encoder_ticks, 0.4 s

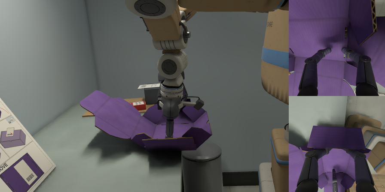R joints 108 8 -119 90 -60 17 -18, 409 -109 60, -1 7 -100, -98 -18 0, 16, tips 0 -17 146, 0 15 146. L joints 103 11 -119 107 -54 -8 105, 380 94 21, 17 -14 -98, -17 97 -17, 27, tips 0 21 145, 0 -23 146. Torso joints 443. Base. Camera 175 809 344, 34 -91 -24, -94 -32 -11
3274,2137,698,3070,1369,2238,1846,16,0,-17,146,0,15,146,3221,2171,689,3271,1439,1957,3241,27,0,21,145,0,-23,146,443,0,0,2048

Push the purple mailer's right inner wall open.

3277,2213,672,3092,1376,2231,1786,16,0,-17,145,0,16,146,3214,2173,686,3269,1445,1952,3236,33,0,26,147,0,-23,146,443,0,0,2048
